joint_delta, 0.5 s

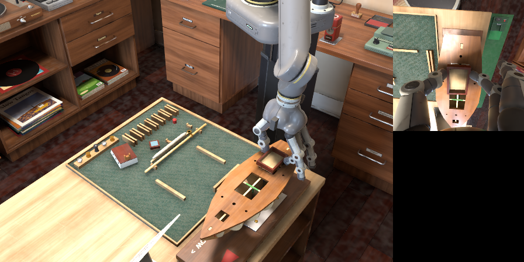R joints -63 43 2 104 -17 38 -53, 305 482 990, 6 -1 -100, -40 92 -4, 49, tips 0 -37 176, 30 95 176, 0 35 178, -30 95 176. Torso joints 926. Base. Camera 888 1158 1806, -34 -69 -64, -89 46 -2

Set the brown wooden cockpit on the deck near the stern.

R548505539505527482467486t500509498i500500500m500487497 B500500500
